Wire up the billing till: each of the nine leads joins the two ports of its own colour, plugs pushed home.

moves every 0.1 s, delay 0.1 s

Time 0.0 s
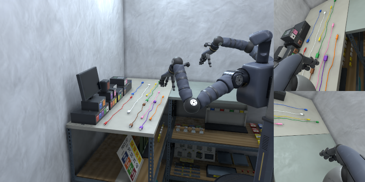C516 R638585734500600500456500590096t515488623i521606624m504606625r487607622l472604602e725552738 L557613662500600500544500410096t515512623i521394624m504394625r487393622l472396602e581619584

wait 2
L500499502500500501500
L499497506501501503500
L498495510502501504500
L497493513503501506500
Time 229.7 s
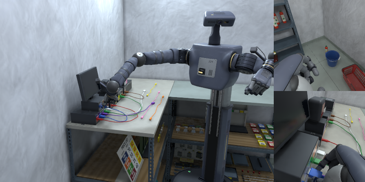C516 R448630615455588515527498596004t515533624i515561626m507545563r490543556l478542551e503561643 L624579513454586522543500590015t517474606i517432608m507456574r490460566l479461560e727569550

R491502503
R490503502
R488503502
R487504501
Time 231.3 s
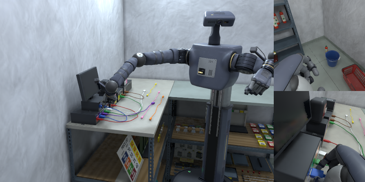C516 R447630615455588515527498596003t511536623i516563626m507545563r490543556l478542551e503561643 L624579513454586522543500590015t517474606i517432608m507456574r490460566l479461560e727569550

R500500500
hold
hold
hold
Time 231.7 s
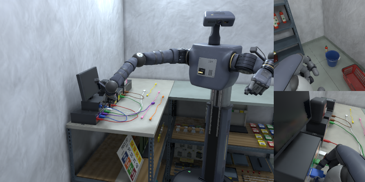C516 R447630615455588515527498596003t511536623i516563626m507545563r490543556l478542551e503561643 L624579513454586522543500590015t517474606i517432608m507456574r490460566l479461560e727569550

hold
Rt504516494i503480493
Rt499500500i500499500
Rt500498500i500501500
Rt500498500i499503500
Rt501497500i500503500
Rt502494500i500505499m500500502r500499502l500499501
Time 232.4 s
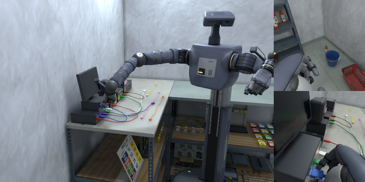C516 R447630615455588515527498596008t510533623i515566627m507545563r490543556l478542551e503561643 L623579513454586522543500590015t517474606i517432608m507456574r490460566l479461560e727569550

Rt503494501i500502499m500498506r500498505l500499503
Rt503496501m500499506r500499504l500499503
Ri499499500m500500506r500497504l501498506
Rm500500502r500498504l500500503
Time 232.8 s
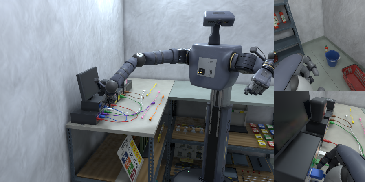C516 R447630615455588515527498596014t513527624i515568626m507544569r490542560l478541554e503561643 L624579513454586522543500590015t517474606i517432608m507456574r490460566l479461560e727569550

R503501500500501500500t501500500i500498500m500500502l500500503
R508503499500503501500m499500502l500500502
R513504497499504502500r500500502l501499503
R516504496499504503500m500500502
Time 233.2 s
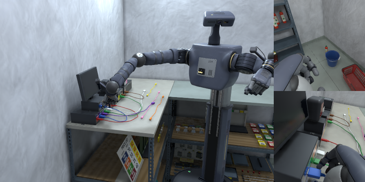C516 R449631615455588516530498595013t514527624i515567626m506544571r490540564l478540558e503562643 L623579513454586522543500590015t517474606i517432608m507456574r490460566l479461560e727569550

R513503497499503502500m500500502
R507502499r500501501
Rm500500502
R500500500
